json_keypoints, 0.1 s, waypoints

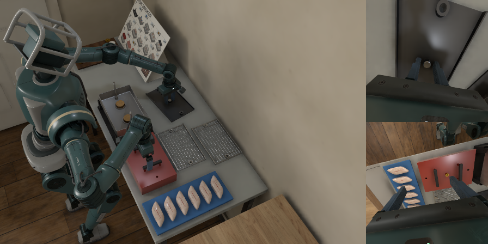R 270 -375 1030, 0 0 -100, 0 100 0, 110. L 587 28 816, 0 0 -100, -99 -17 0, 31. Base. Camera -24 -1195 2319, 31 55 -78, 89 -46 3
{"right": {"points": [270.3, -375.0, 1149.9, 270.3, -440.0, 1029.9, 270.3, -310.0, 1029.9]}, "left": {"points": [587.1, 27.7, 935.9, 561.6, 23.7, 816.0, 612.3, 32.2, 815.9]}, "base": [0.0, 0.0, 0.000]}

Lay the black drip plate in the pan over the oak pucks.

{"left": {"points": [587.4, 27.8, 936.6, 577.3, 26.4, 816.6, 597.1, 29.8, 816.6]}, "base": [-0.6, 0.2, 0.000]}
